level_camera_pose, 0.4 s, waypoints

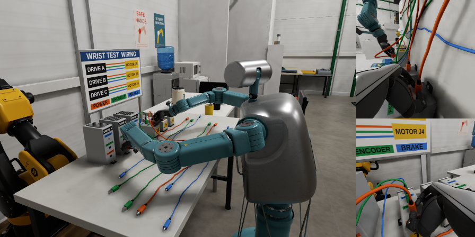R -164 446 1331, -67 67 -31, -45 -3 89, 8, tips 18 30 108, 18 62 109, 7 45 63. L -285 494 1090, -63 71 32, -45 0 -89, 8, tips 22 -30 107, 18 -62 109, 7 -45 63. Base. Camera 530, 0 30 95, 100 2 0
R459612583433567469455497589008t500500500i500500500m500500500 L429624522437571532455500411008t500500500i500500500m500500500 B500500500

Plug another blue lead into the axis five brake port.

R476592591434568469455497589013t500497499i499504498m500499510 L438612513433571523467500405016t495504499i499493499m500501510
